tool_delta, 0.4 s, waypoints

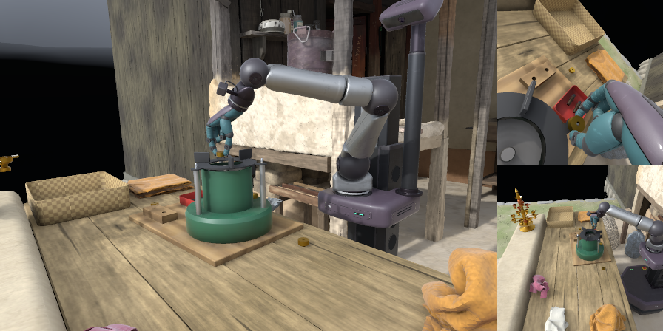R -85 140 961, 0 100 -1, -82 0 57, 10, tips 12 30 124, 16 65 125, 7 45 63, -10 43 55, -22 42 51. Base. Camera 347, -1 19 98, 100 4 0

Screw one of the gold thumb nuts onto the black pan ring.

R500501489500500500510t501491500i500507500m500499503r500499502l500499501 B500500500
